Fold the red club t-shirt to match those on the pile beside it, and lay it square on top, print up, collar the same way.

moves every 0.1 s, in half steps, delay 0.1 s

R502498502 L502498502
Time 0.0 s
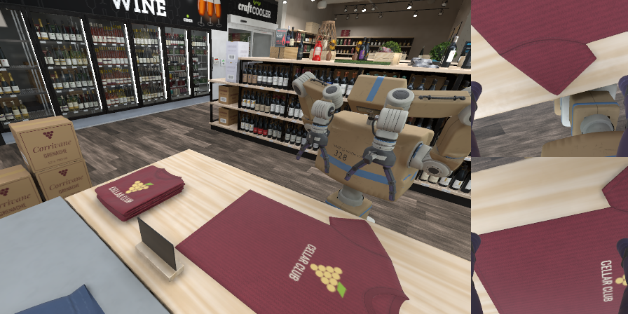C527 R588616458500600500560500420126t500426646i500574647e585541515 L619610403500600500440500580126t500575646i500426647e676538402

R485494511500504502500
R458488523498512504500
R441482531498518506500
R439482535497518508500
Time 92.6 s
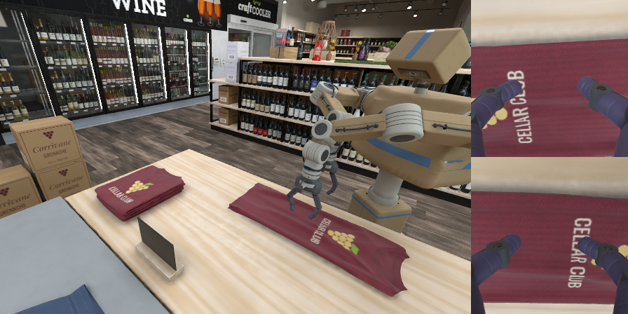C527 R598640444501600500577500436053t500465646i500535647e602548493 L566640406493599492423500564053t500535646i500465646e618549391

R502514502 L504514500
R502532502 L504530500e495534508
R502538502 L504536500e497542508
R504536500 L504536498
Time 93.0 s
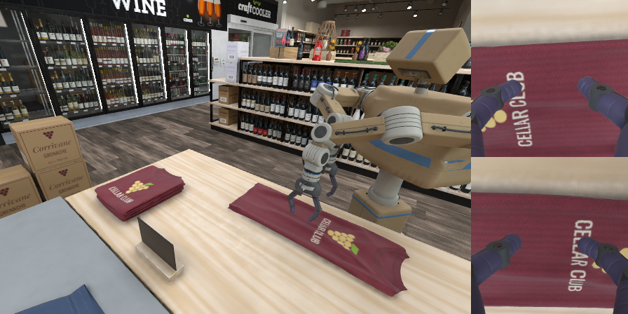C527 R598644444500600500577500436053t500465646i500535647e601551493 L566644406493599492423500564053t500535646i500465646e618552391

R504536500 L504536498
R504536502500498502500 L504536498
R502536502 L504536498
R502536500 L504536498500498502500
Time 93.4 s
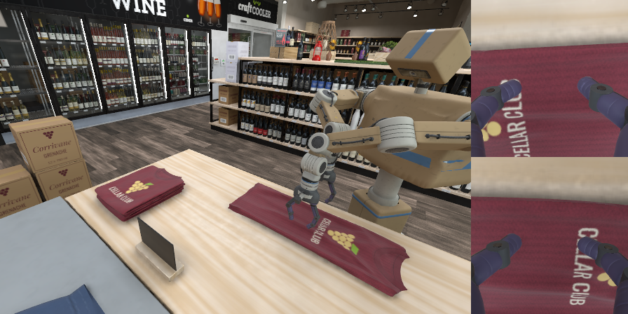C527 R598653444500600501578500437053t500465646i500535647e602558491 L566654405494599492423500563053t500535646i500465646e618561393

R504538500 L504534498
R502536500 L504534500
R502536502 L504536500
R504534502498498500500 L504532498
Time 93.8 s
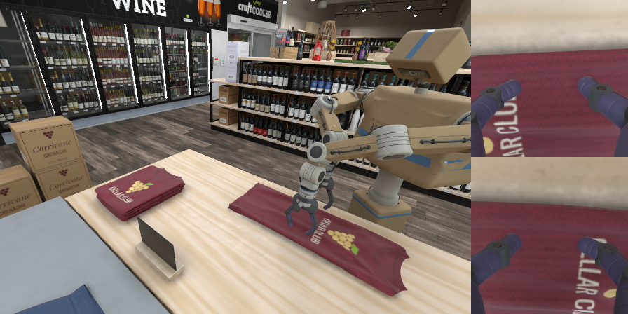C527 R598662444500600501578500437053t500465646i500535647e603564489 L566662405494599492422500563053t500535646i500465646e618568396

R504520502 L506518500
R502504502
hold
L504496498
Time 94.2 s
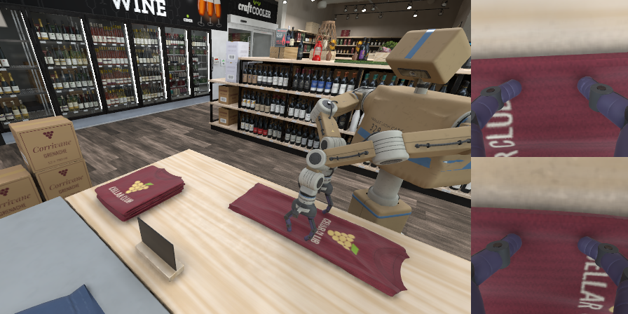C527 R598666444500600500578500438053t500465646i500535647e603566489 L566666405493599492422500563053t500535646i500465646e619570397

hold
hold
R502500500 L506498500
R502502502 L506500500
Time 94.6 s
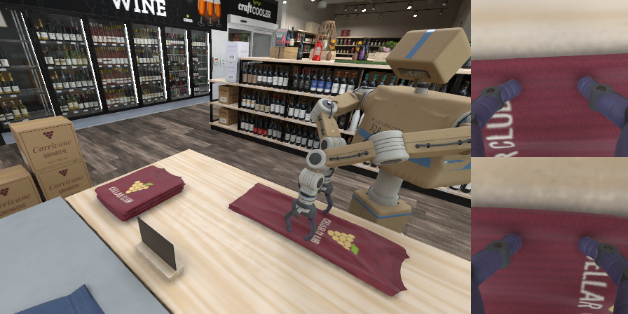C527 R598666444500600500578500438053t500465646i500535647e604567489 L566666405493599492422500563053t500535646i500465646e619570397

R502502502 L504502500
R502502502 L504502500
R502504500 L506502500
R502504502 L506502498
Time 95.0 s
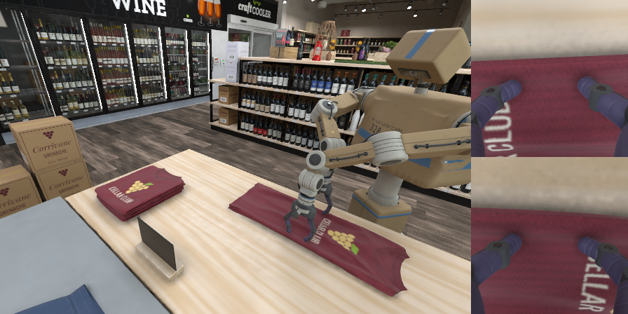C527 R598667444500600500578500438053t500465646i500535647e604567489 L566667405493599492422500563053t500535646i500465646e619571398

R502502502 L504502498
R502502502 L504502500
R502504502 L506502500
R502504502 L506502500
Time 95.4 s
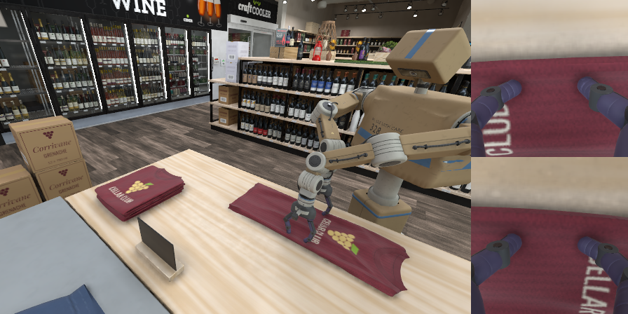C527 R598669444500600500578500438053t500465646i500535647e604568489 L566669405493599492422500563053t500535646i500465646e620573399

R504502502 L504502498
R504502502 L504502498
R502504502
R502504502i500499500 L506500500i500501500
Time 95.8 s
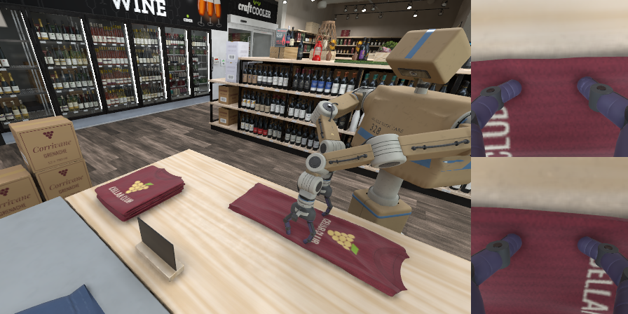C527 R598670444500600500578500438053t500465646i500535646e604569489 L566670404493599492422500563053t500535646i500465646e620574399

R502504502 L506502500
hold
hold
Rt500501500 Lt500499500i500501501
Rt500505500i500495500 Lt500495500i500505500
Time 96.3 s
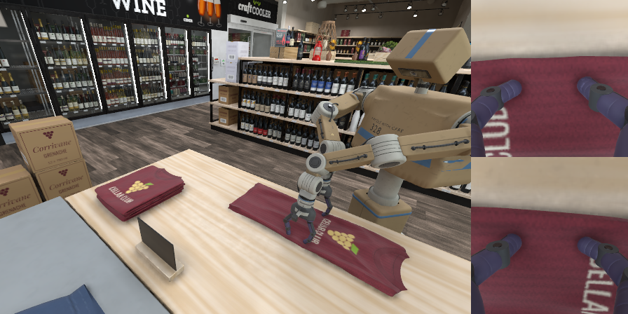C527 R598670444500600500578500438053t500465646i500535646e604569489 L566670404493599492422500563053t500535646i500465646e620575400

R502502502
L506502498t500495500i500505500
Rt500505500i500496500 Lt500495500i500505500
Ri500496500 Lt500495500
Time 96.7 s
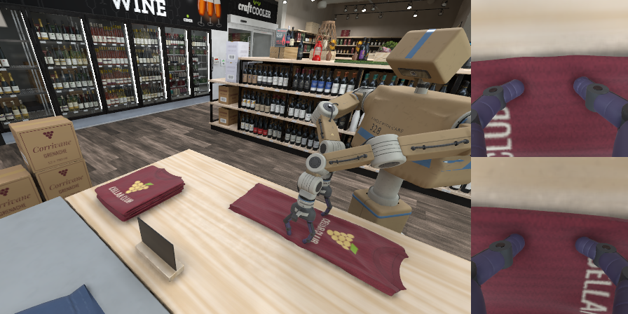C527 R598670444500600500578500438048t500468646i500532646e604569489 L566670404493599492422500563046t500531646i500468646e620575400

Rt500505500i500496500 L506502500t500495500i500505500
Rt500505500i500496500 Lt500495500
Rt500505500i500496500 Lt500495500i500504500
Rt500505500i500496500 Lt500495500i500504500
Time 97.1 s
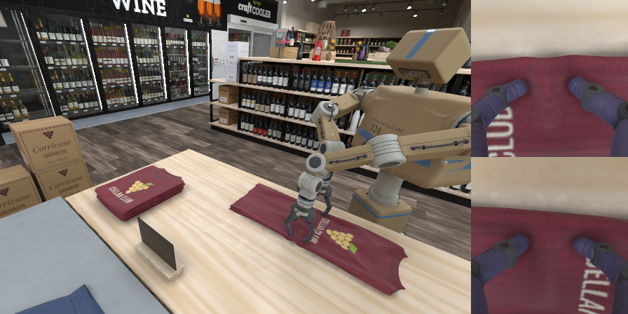C527 R598670444500600500578500438041t500472646i500530646e604569489 L566670404493599492422500563039t500526646i500471646e620575400

Rt500505500i500501500 Lt500495500i500499500
Rt500505500 Lt500495500
Rt500505500 Lt500495500
Rt500505500 L508500499t500495500
Rt500505500 Lt500495500
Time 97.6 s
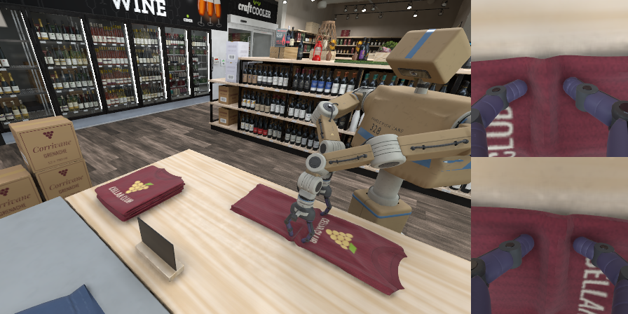C527 R598670444500600500578500438036t500478646i500531646e604569489 L565670405493599492422499563034t500521646i500471646e620575400

Rt500505500 L508502497t500495500
Rt500505500i500501501 Lt500495500
Rt500505500 Lt500495500
Rt500505500 Lt500495500
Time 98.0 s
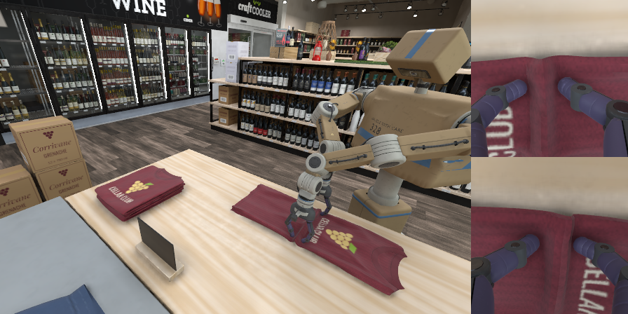C527 R598670444500600500578500438031t500483646i500531646e604569489 L565670405493599492422499563028t500516646i500471646e620575400

Rt500505500 Lt500495500
Rt500504500 Lt500495500
Rt500504500 Lt500495500
Rt500504500 Lt500495500
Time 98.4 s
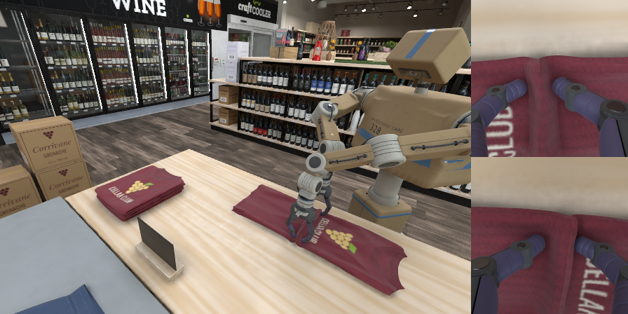C527 R598670444500600500578500438026t500488646i500531646e604569489 L565670405493599492422499563023t500510646i500470646e620575400

Rt500504500 Lt500495500
Rt500504500 Lt500495500
Rt500504500 Lt500495500
Rt500504500 Lt500494497i500509499
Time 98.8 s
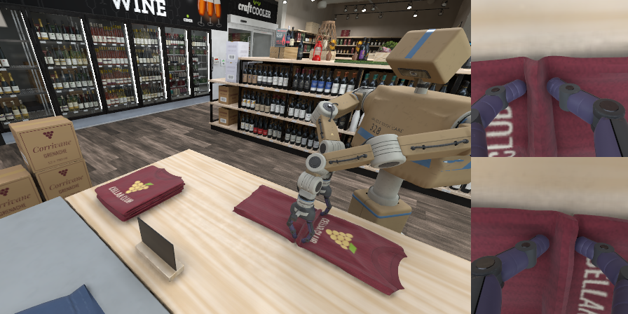C527 R598670444500600500578500438022t500492646i500531646e604569489 L565670405493599492422499563018t500505646i500470646e620575400

Rt500504500 Lt500484491i500526492
Rt500505500 L508502499t500476483i500540482
Rt500505497i500491498 Lt500477484i500539481
Rt500515491i500473492
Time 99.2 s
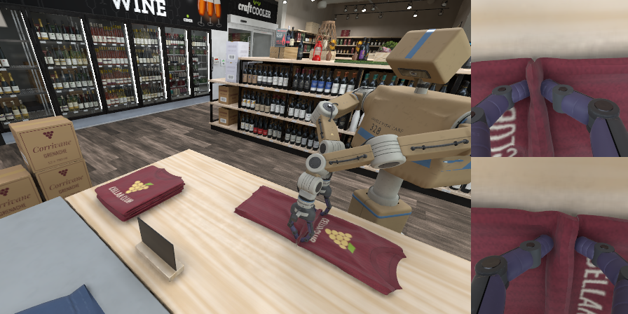C527 R598670444500600500578500438018t500496646i500531646e604569489 L566670404493599492422500563004t500498643i500478644e620575400

Rt500524484i500459483 L506500500i500537482
Rt500523484i500461481
R502500502i500464482 L506502500
R502502502t500522486
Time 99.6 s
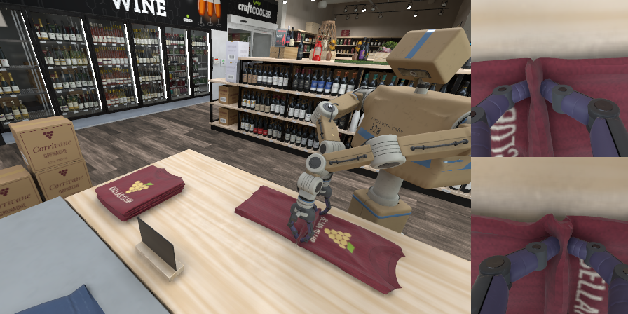C527 R598670444500600500578499438002t500503642i500522644e604570489 L566670404493599492422500563003t500498643i500478644e620576401

hold
hold
Rt500522485i500463482
R502504502
Ri500463481
hold
R502502502
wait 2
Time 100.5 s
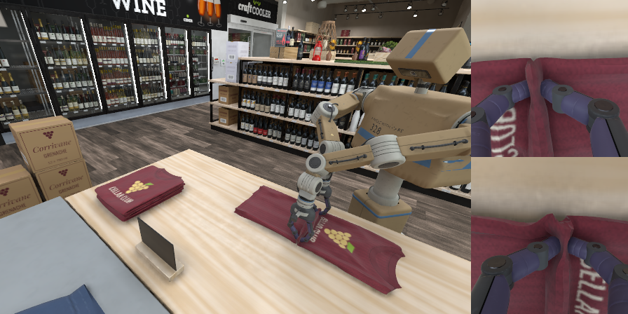C527 R598670444501600499578499438002t500503643i500522645e604570489 L566670404493599492422500563003t500498643i500478644e620576401

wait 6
R504496502 L508494499
R504488502 L508486499
R504482502502500502500 L506480498
R504478502 L506478498t500477484
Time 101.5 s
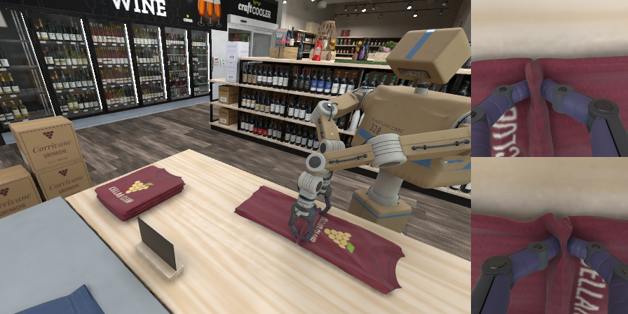C527 R598669444500600500578500438002t500503643i500522645e604569489 L566669404493599492422500563003t500498643i500478644e620574399

R504478502 L506476498502498498500
R504478502 L506474498
R504472502500502500500 L504468498
R504466502 L506466498
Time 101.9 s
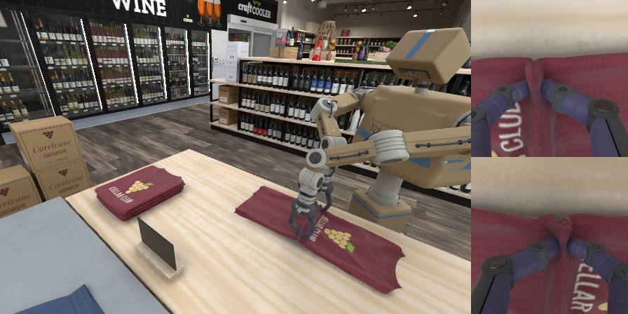C527 R598664444499600500578501437002t500503643i500522645e603566490 L566664404494600493422500562003t500498643i500478644e619570397

R502462502 L506462498e499484490
R504464504 L506462498
R504464504 L506462500
R504464502 L506462500
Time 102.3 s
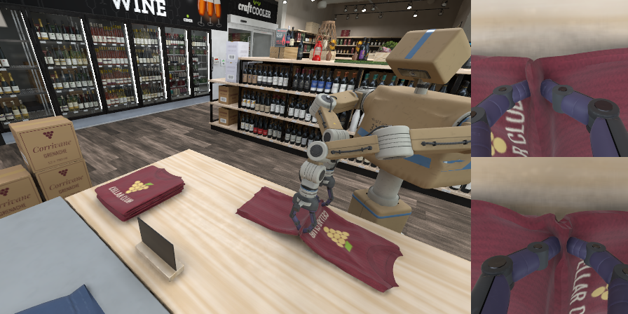C527 R599656445499600500578501437002t500503643i500522645e602560492 L566656404494600493422500562003t500498643i500478644e618563392

R504462502 L504462498
R504462502 L504464498
R504464504 L506464500500500500500
R502466502 L506464500500500502500
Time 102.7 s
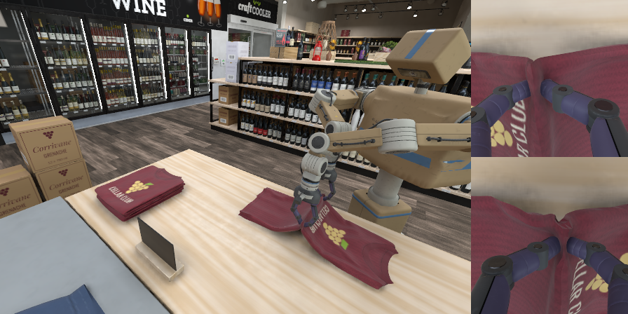C527 R599649445499600500578501437002t500503643i500522645e601556493 L566650404494600493422500562003t500498643i500478644e618559391

R502466502 L506464498502500502500
R504464502 L504464498502500502500
R504464502 L504466498
R504466502 L504464500502500502500
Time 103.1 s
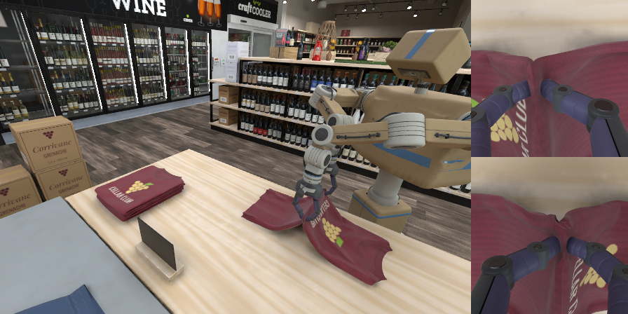C527 R599642445499600500578500437002t500503643i500522645e601552494 L566642403492599493422498562003t500498643i500478644e618554387

R504466502 L504464500
R504466502e506466500 L504464500500500502500
R502464504e508458501 L504466500500500502500
R502464502e508464501 L504466500502500502500
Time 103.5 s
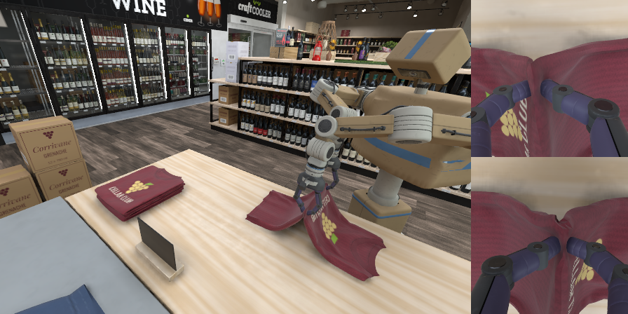C527 R599635445499600500578501437002t500503643i500522645e601546494 L566635404490599494422496562003t500498643i500478644e618549384

R504466502e504480502 L504464500502500502500
R504466502e504480504 L504464500
R502464502 L504466500502500502500
R504466502 L504466500
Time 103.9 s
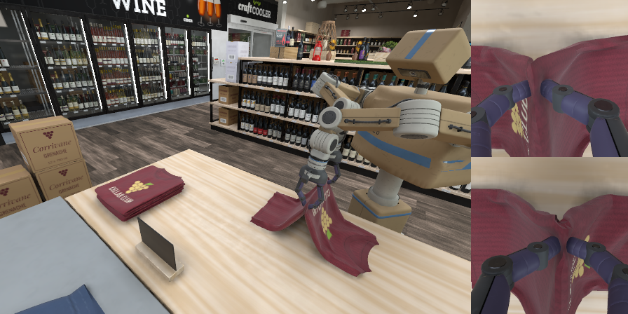C527 R599627445499600500578501437002t500503643i500522645e603538495 L566627403488599495422494562003t500498643i500479644e620543381

R504478502 L504478498500500502500
hold
hold
hold
hold
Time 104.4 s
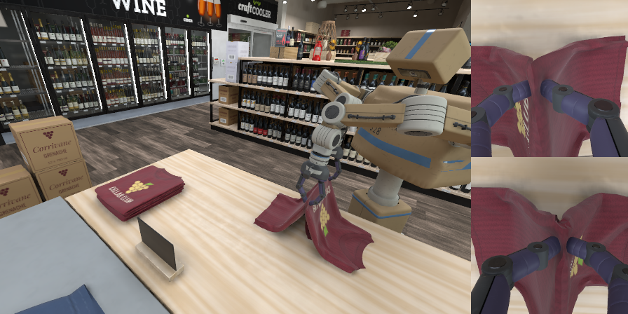C527 R599625445500600500578501437002t500503643i500522645e603537496 L566625403487599495422493562003t500498643i500479644e620541381

L504496502
hold
R504498502
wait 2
R504482502 L504484500502502502500
R504468504498500498500 L504470500504502504500
R502462502e505474510 L504462500504500504500
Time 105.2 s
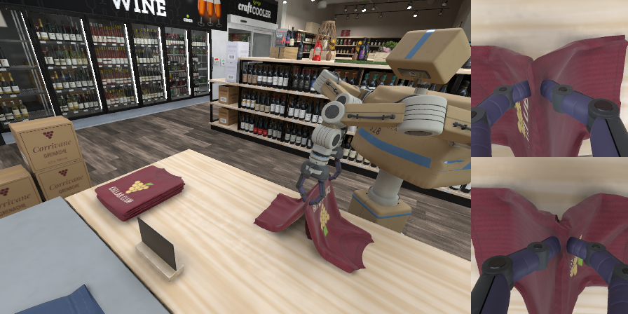C527 R600623445500600500578500437002t500503643i500522645e603535497 L566623403486599496423492563003t500498643i500479644e621540379

R502464502498498496500e509468509 L504462502502500504500
R502464504496498496500e511466509 L504464500502500504500e510472497
R502462504 L502464500504500504500e512466495
R502462504498500498500 L504462502504500504500
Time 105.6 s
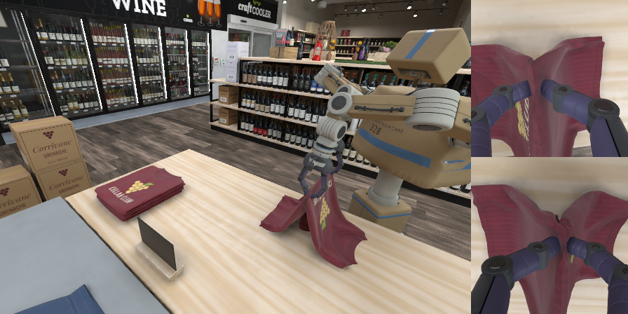C527 R599615445502600498578497438002t500503643i500522645e606528499 L566615403483599498423488563003t500498643i500479644e623533377

R502464502498500498500 L504464502504500504500
R502464502498500496500 L504466500504502504500
R502464502498500496500 L502464500504502504500t500476484
R502464502496500498500 L504464500504500504500
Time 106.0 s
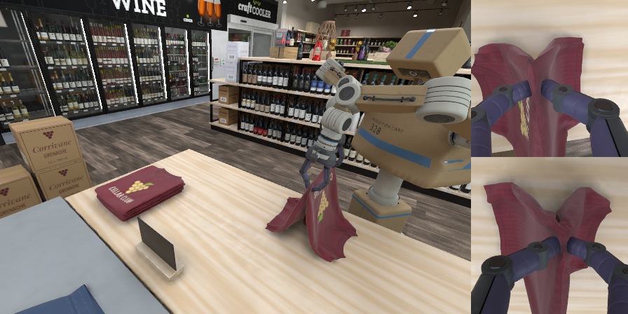C527 R599608445504600497578495438002t500503643i500522645e607524500 L566608403480598501424483563003t500499644i500479644e626529374

R502464504 L504462500
R502464504498500498500 L504462502502500504500t500476483
R502464502498500496500e514480503 L502464502504500504500
R504466502e516476503 L502468500502500504500
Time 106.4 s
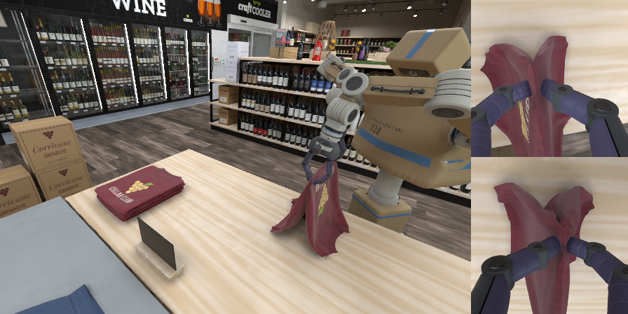C527 R599601445506600495578492438002t500504643i500522645e608521502 L566601403477597503424480562003t500498644i500479644e627526373

R504468502498500498500e514478503 L504468500502500506500
R502470502498500498500 L504468502502500506500
R502468502498500498500 L504470502502500506500e510482501
R502468502498500498500 L504470502500500506500e514476503
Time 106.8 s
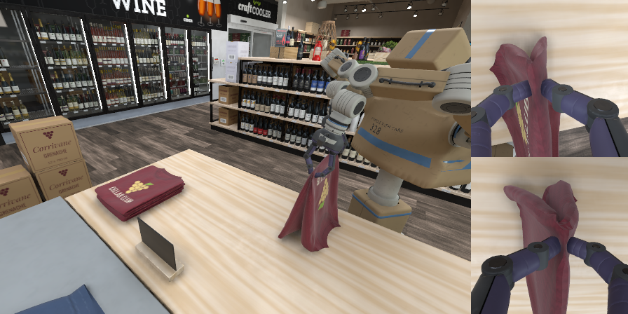C527 R599594445508600494578490438002t500504643i500522645e611515503 L566594403473596505425476562003t500498644i500479644e631522371

R504468504498500498500 L504468502500500506500e514480501
R504470504498500498500 L504468500502502506500
R502470502498500498500 L504468500502500504500
R502470502498500498500 L502470500502500504500
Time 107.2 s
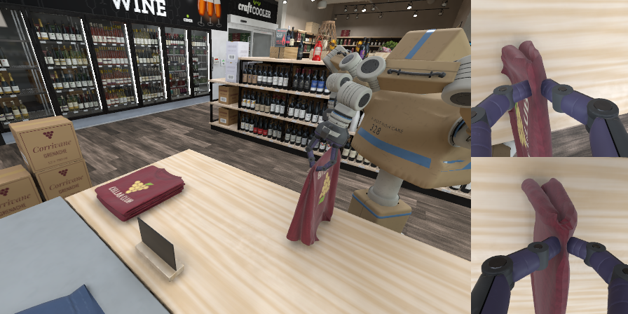C527 R599589445509599492578488438002t500504643i500522645e613513504 L566589403469595505427473562003t500498644i500479644e633518370

R504470502498498498500 L502470502500500506500
R504468504498500498500 L504468502500500506500
R504468504498500498500 L504468502502500506500
R502470502498500498500e518482497 L504468502502500506500
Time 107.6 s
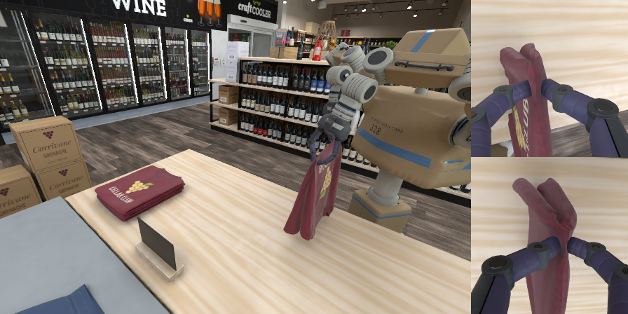C527 R599582445511599491577486438002t500504643i500522645e616510504 L566582403465594506428469562003t500498644i500479644e636515369

R502470502498500498500e520482498 L502468502502500506500
R504470504498500498500 L502470500500500506500
R504470504 L504470500500500506500
R504470502498500498500 L504470502502500506500
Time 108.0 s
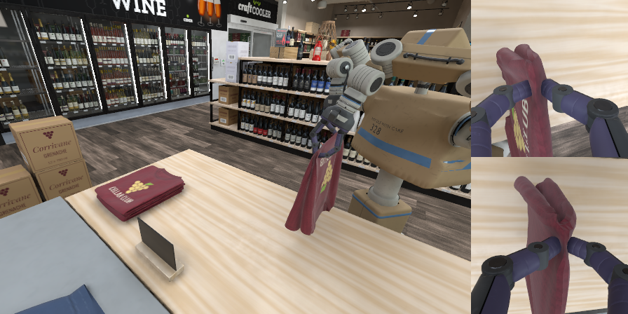C527 R599576445512599490577484438002t500504643i500522645e619507504 L566576403461592506429466562003t500498644i500479644e638513368

R504472502 L504472502502500504500
R502482502 L502480502
R502492504 L502490502500500502500
hold
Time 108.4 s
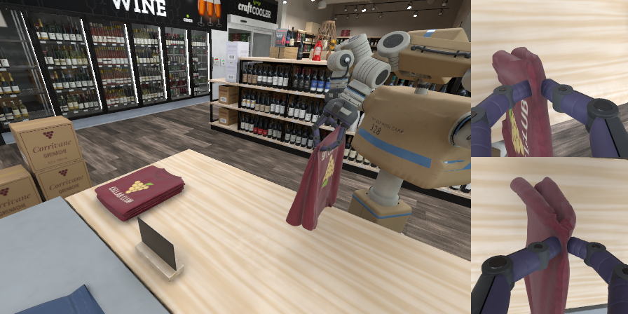C527 R599571445513599489577483439002t500504643i500522645e622505502 L566571403459591507430463561003t500498644i500479644e640511368

hold
hold
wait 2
L502498504
hold
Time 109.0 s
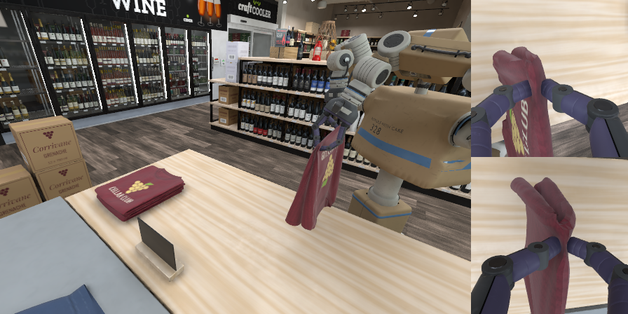C527 R599571445513599489577483439002t500504643i500522645e622505503 L566571403458591507430463561003t500498644i500479644e640511368

hold
hold
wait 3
B501497500
B502493501
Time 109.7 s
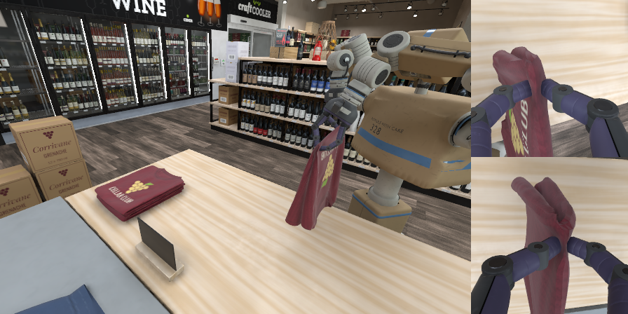C527 R599571445513599489577483439002t500504643i500522645e622505503 L566571404458591507430463562003t500498644i500479644e640511368

B504489502
B506485502
B507481503
B508477504
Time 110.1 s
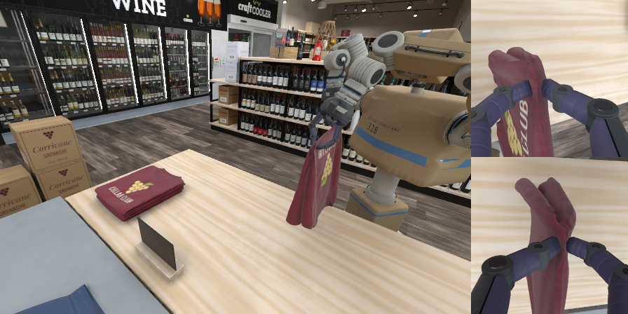C527 R596571450513599489577483439002t500504643i500522645e618505509 L563571408458591507430463561003t500498644i500479644e637511374

B509473504
B510470505
B512467506
B514462506
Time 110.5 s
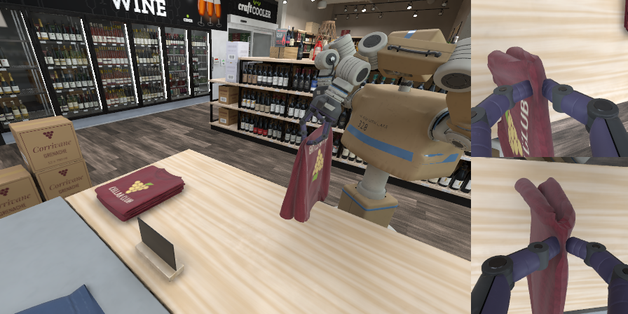C527 R590571460513599490578483440002t500504643i500522645e611505519 L558571417458591506429463560003t500498644i500479644e631511385

B514460507
B515456507
B517454507
B518451508
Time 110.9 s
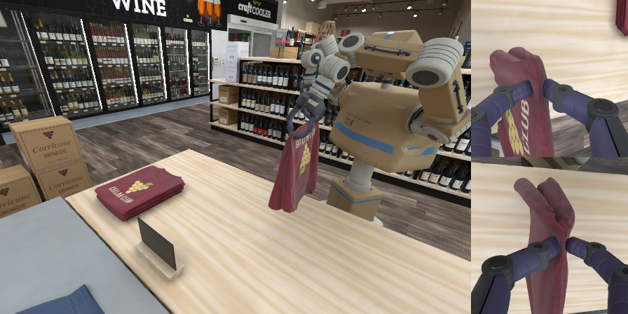C527 R581571474514599490579483442002t500504643i500522645e600505535 L549571431458591505428463559003t500498644i500479644e623511401

B519447509
B519446509
B520443510
B521442510
